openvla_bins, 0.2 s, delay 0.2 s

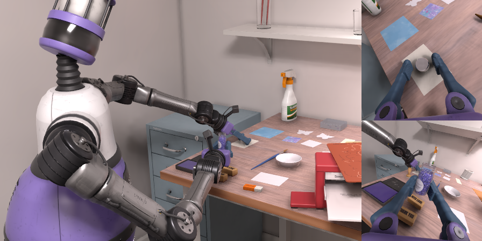R 139 84 1816, 27 -31 91, 96 3 -28, 18. L 248 70 2173, 77 48 43, 34 27 -90, 46. Camera 769, -6 -95 -31

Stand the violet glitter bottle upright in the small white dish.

128 128 128 128 128 128 0 122 108 119 128 133 129 117
